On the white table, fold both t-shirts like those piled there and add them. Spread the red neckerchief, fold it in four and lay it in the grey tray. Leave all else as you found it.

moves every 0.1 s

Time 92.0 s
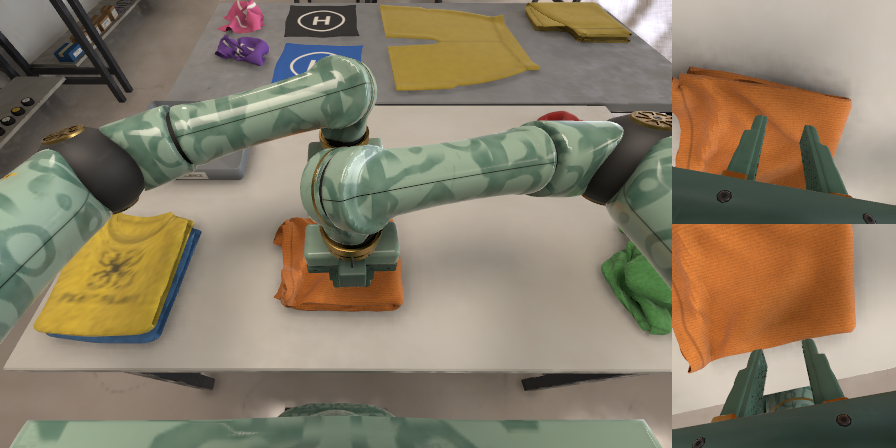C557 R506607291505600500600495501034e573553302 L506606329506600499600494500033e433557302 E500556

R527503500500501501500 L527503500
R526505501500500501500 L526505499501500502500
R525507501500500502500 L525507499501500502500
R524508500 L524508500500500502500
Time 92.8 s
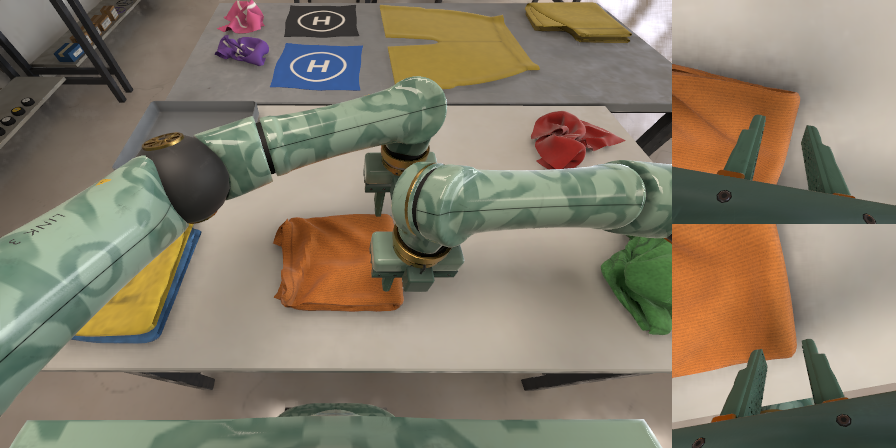C557 R525613292501600500600499500034e596559292 L524613329501600499600499500036e458557300 E500556

R511505500 L510504499500500501500
hold
L500500500
hold
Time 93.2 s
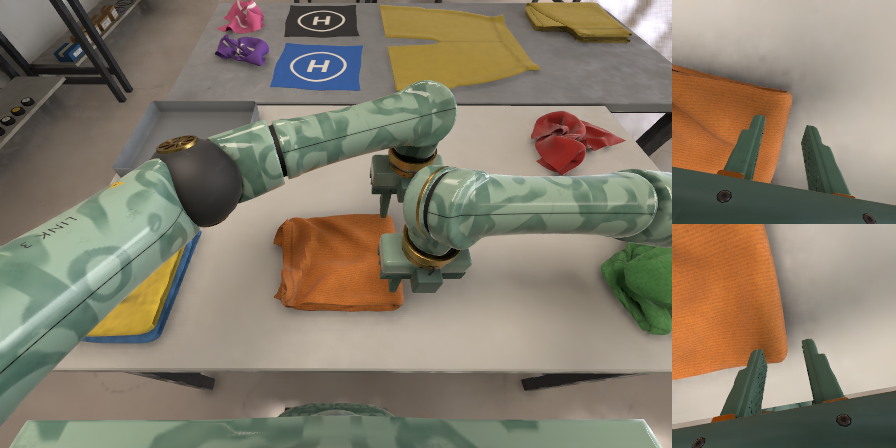C557 R528614292500600499600500501034e600561289 L527614329500600499600500500036e462557298 E500556

hold
R499503500 L499503499
R497507500501500500503 L497507500501500500500
R495510500 L496510500
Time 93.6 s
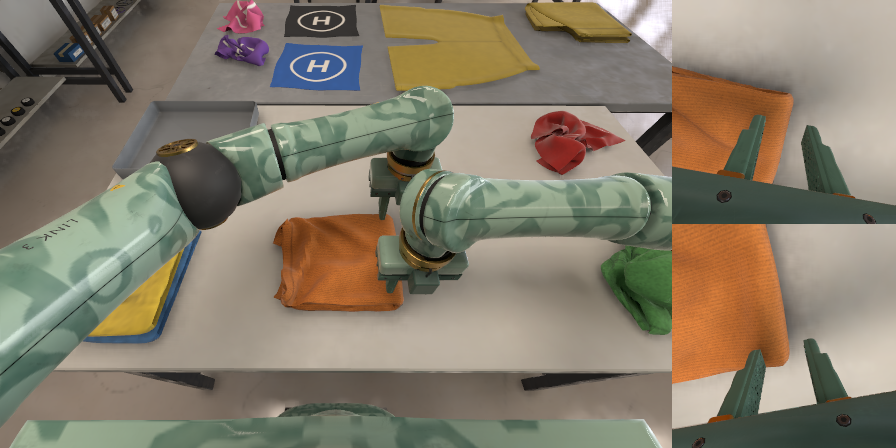C557 R527616292500600500600500501038e599562289 L527615329500600500600500500036e461558298 E500556

R496510500 L497510500
R497511500 L498510500
R498512500 L498511500
R499512500 L499512500
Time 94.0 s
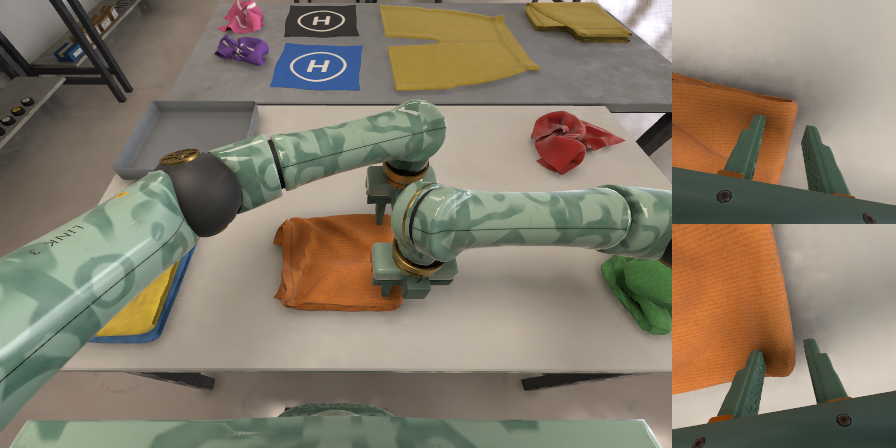C557 R526621292500600500600500501037e598565289 L526620329500600500600500500036e461561298 E500556

R500511500 L499512500
R500510499 L500510499
R500509499 L500508499
R500505500 L500505500501500500500
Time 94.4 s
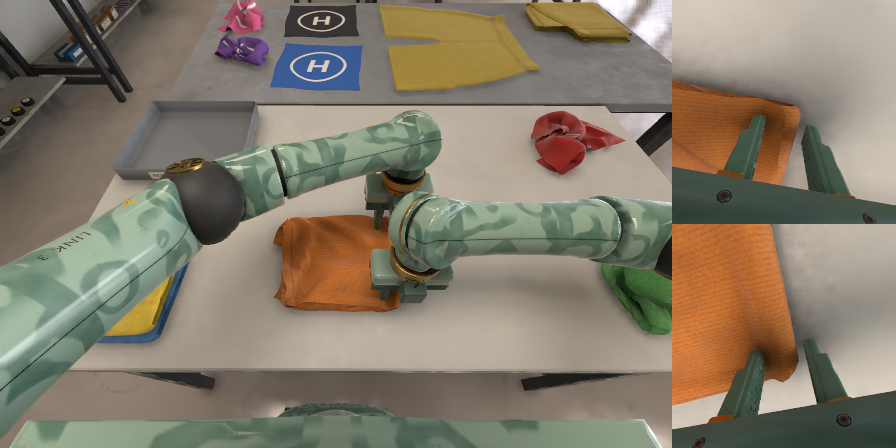C557 R526626292500600500600500501037e598568287 L526625329500600500600500500036e461563297 E500556

hold
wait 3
R500501499
R500502499 L500501500
L500502500
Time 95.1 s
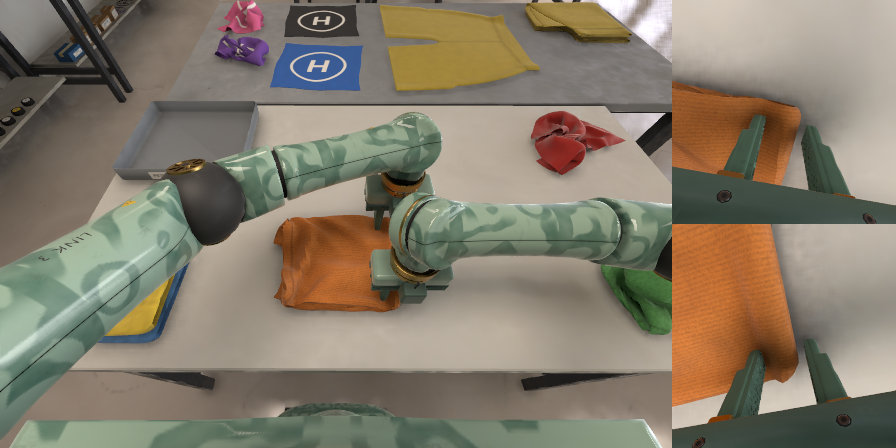C557 R526626292500600500600500501037e598569287 L526625329500600501600500500036e461563296 E500556

R500502500 L500502499
hold
L500502500
R500502500
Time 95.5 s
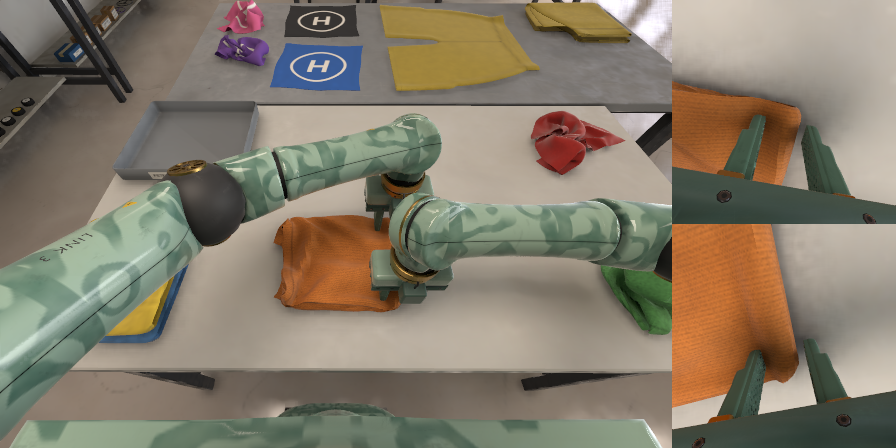C557 R526626292500600500600500501037e598569287 L526626329500600501600500500036e461564296 E500556

L500502500
hold
R500502500
L500502500
L500503500
hold
R500503500500500499494 L500502500500500499495
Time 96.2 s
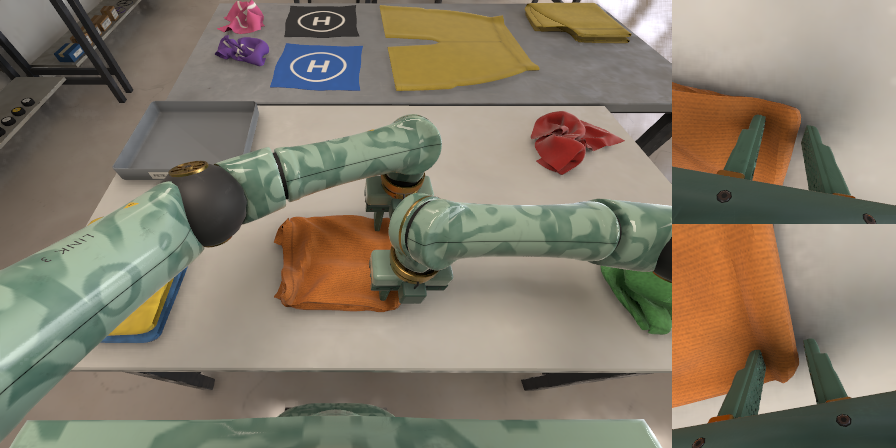C557 R526626292500600500600500501035e598569287 L526626329500600501600500500036e462564296 E500556

hold
R501502500500500500497
R501502500500500500490 L500503500
R501503500500500499495 L500503500500500500494
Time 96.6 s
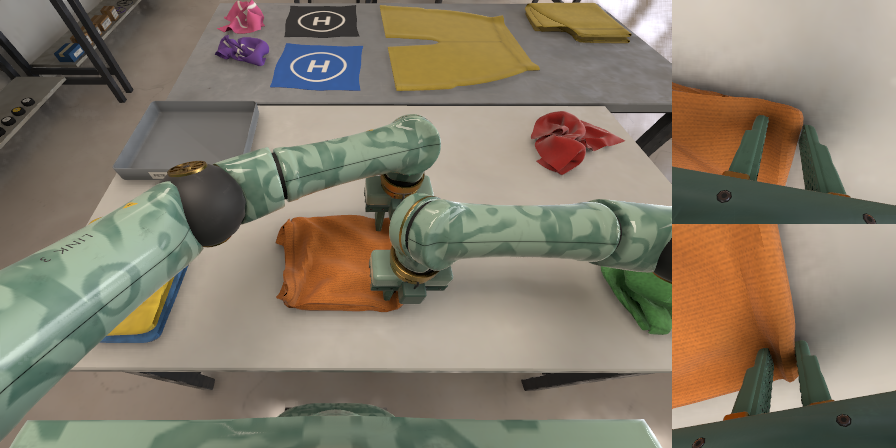C557 R525626292499600501600501500023e598569287 L526626329500600501600500500025e461564296 E500556

R501503500500500499503
R501502500500500499494 L501502499500500500492
hold
R501503500500500499493 L500503500500500499494
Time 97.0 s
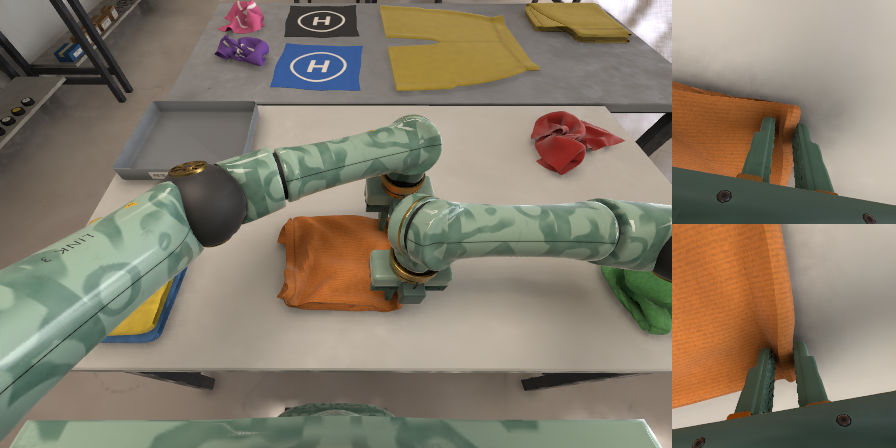C557 R525626292500600501600500500013e598569287 L526626329500600501600500500013e462564296 E500556

hold
R501503499499500500495 L499503500500500500495
hold
hold
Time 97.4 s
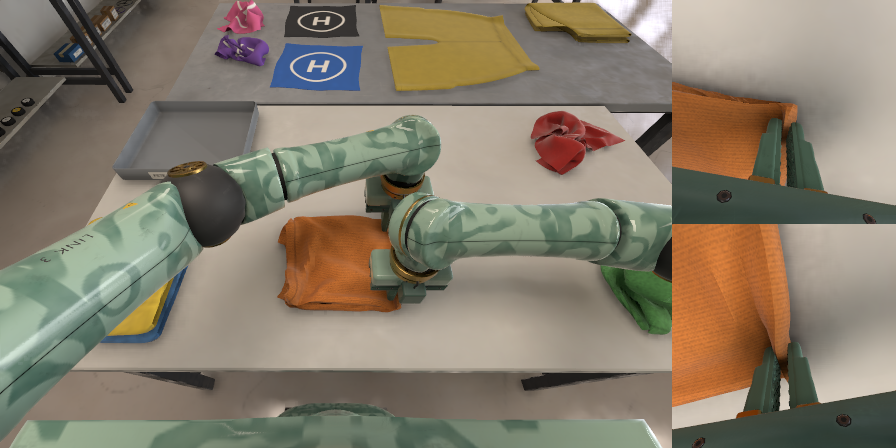C557 R525626292499600500600501500009e598569287 L526626329500600501600500500007e461564296 E500556

R501503500500500499500
R501502500
hold
R501503499
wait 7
L499504500
hold
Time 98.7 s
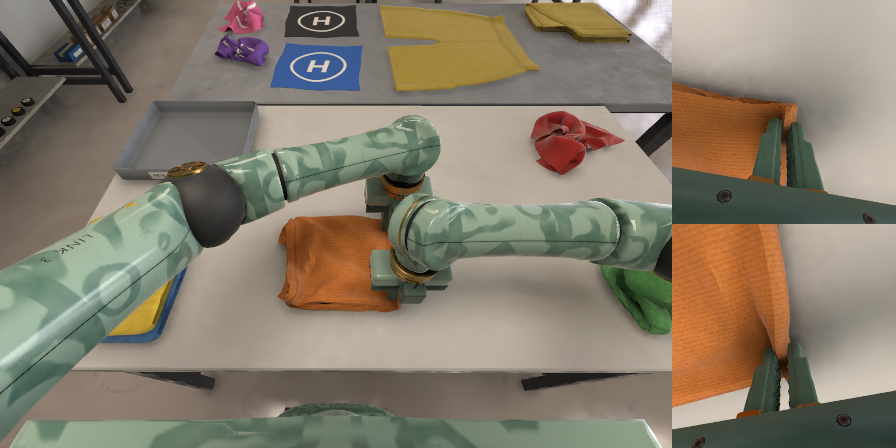C557 R526626292500600501600500500009e598569287 L526626329500600501600500500007e461564296 E500556

L499503500
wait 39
R499496499 L497497500
R498490499 L496490500499500500500
R496486499 L495485501499500500495
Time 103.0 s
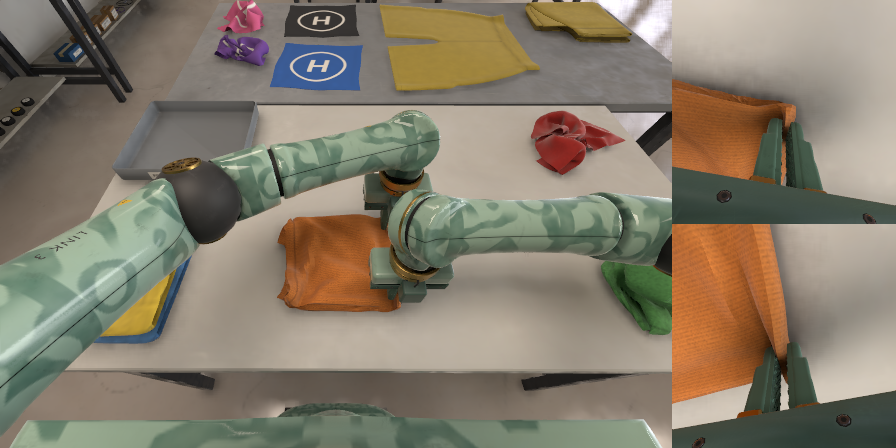C557 R525623292500600500600500500008e597567288 L525623329500600500600500500006e460563297 E500556

R495484499 L495483500
R495483499499500500500 L494483499
R495483500 L494483500
R494482500 L494482500
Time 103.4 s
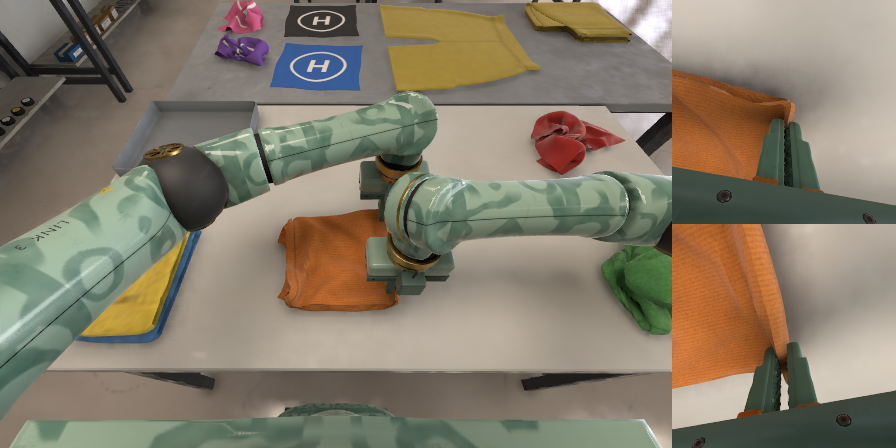C557 R523616292500600500600500500008e595562291 L523616329500600500600500500003e457560299 E500556

R493482499 L493482500
R492482498 L492482500
R492483499 L492482500
R491483500 L492482499
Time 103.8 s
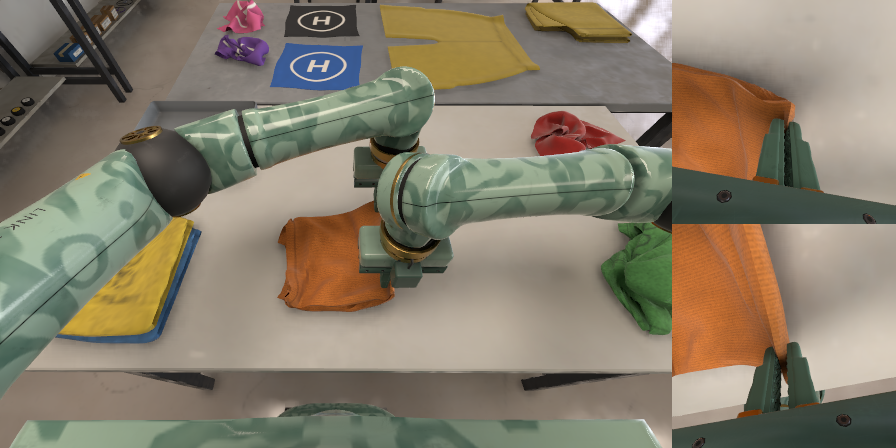C557 R520609292500600500600500500008e592556295 L519609329500600500600500500003e453556301 E500556

R490482500e489488508 L491481499
R490481499e489488508 L490481499
R490481499 L489481500
R489481499 L490481500
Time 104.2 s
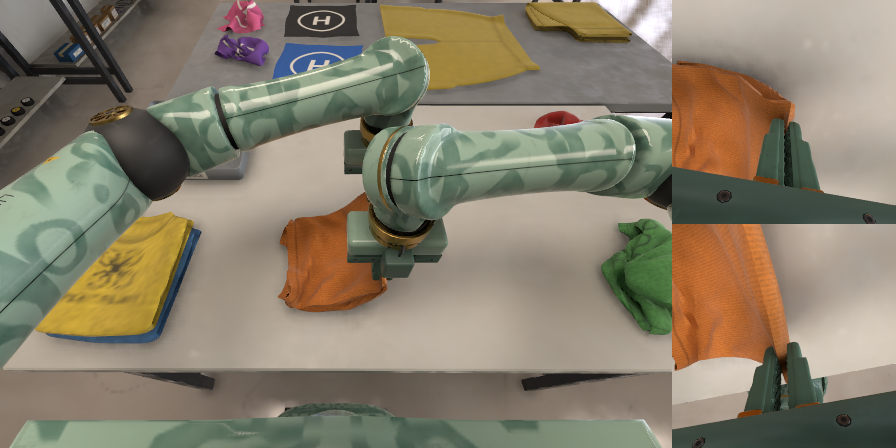C557 R515601292500600500600500500008e588551298 L515601329500600500600500500003e448552303 E500556

R489481500 L489480500
R489480499500499500500 L489480499499499501500
R488480499 L488480500
R487479499500498500500 L488479500500499500500
